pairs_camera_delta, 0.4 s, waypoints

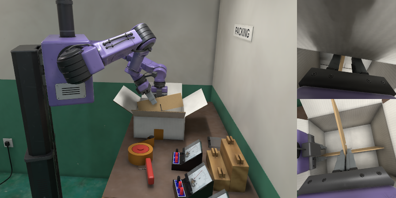R 30 13 1340, 53 81 25, -7 34 -94, 7. L 63 45 1465, -1 96 29, 100 3 -7, 34. Base. Camera 601, 1 -95 -32

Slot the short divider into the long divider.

R: position x=+3 y=-24 z=-10 rotation rx=-0.3 ry=+0.0 rz=+0.7 grip=-2 | L: position x=+1 y=+1 z=+1 rotation rx=+0.2 ry=+0.4 rz=+0.3 grip=-6 | base forward=+0 left=+0 turn_left=+0.0
